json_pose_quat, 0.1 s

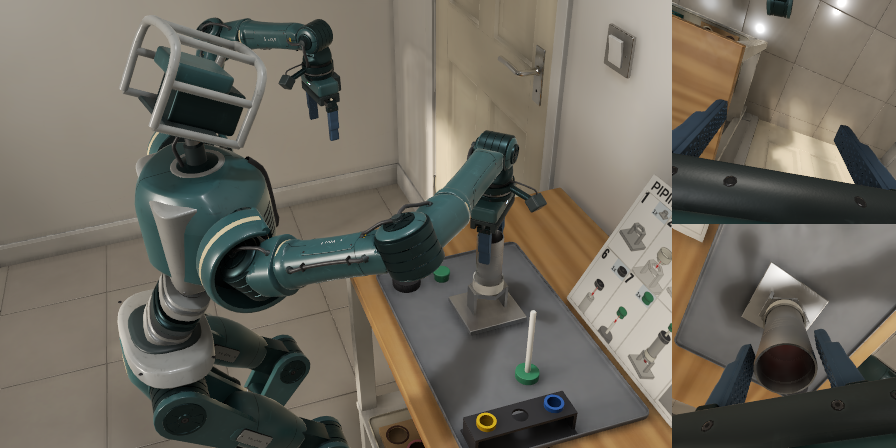R 490 -288 950, 0 0 -100, -79 -61 1, 61. L 362 206 1024, 0 0 -100, 0 100 0, 110. Base. Camera -156 -1205 1805, 28 77 -58, 91 -40 -8
{"right": {"position": [0.490, -0.288, 0.950], "rotation": [0.003, 0.897, -0.442, 0.000], "gripper": 0.061}, "left": {"position": [0.362, 0.206, 1.024], "rotation": [0.000, 0.000, 1.000, 0.000], "gripper": 0.110}, "base": [0.000, 0.000, 0.000]}

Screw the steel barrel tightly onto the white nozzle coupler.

{"right": {"position": [0.490, -0.287, 0.950], "rotation": [0.003, 0.977, -0.212, 0.000]}}
